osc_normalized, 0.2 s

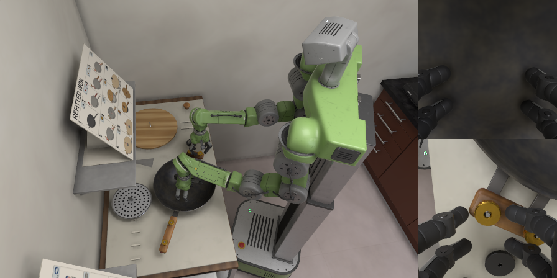R 482 -44 104, 0 0 -100, 87 50 0, 34, tips 18 -25 146, 18 25 147, -18 25 147, -18 -24 146. L 488 170 30, 1 0 -100, -3 100 0, 70, tips 18 43 147, 18 -43 147, -18 -43 147, -18 43 147. Base. Camera 200 825 1327, 16 -61 -78, -96 -29 2

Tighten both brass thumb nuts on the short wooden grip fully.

[-0.003, -0.002, -0.013, 0.000, 0.000, 0.000, 0.45, 0.000, 0.000, 0.000, 0.000, 0.000, 0.000, 0.000, 0.000, 0.000, 0.000, 0.000, 0.000, 0.000, 0.000, 0.000, 0.000, 0.000, 0.000, -0.06, 0.000, 0.000, 0.000, 0.000, 0.000, 0.000, 0.000, 0.000, 0.000, 0.000, 0.000, 0.000, 0.000, 0.000, 0.000]
